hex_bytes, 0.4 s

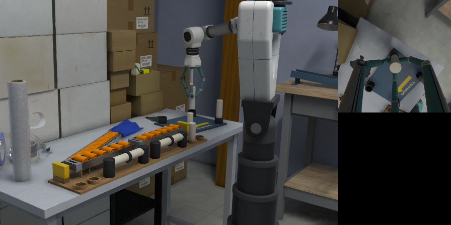R 122 445 2175, 3 100 9, 80 3 -60, 22, tips 0 -18 199, 18 10 199, -10 7 197. Base. Camera 1307, 1 24 97, 100 -2 0

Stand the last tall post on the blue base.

7F78038598288187E7F63800800800800800800800800800800800800
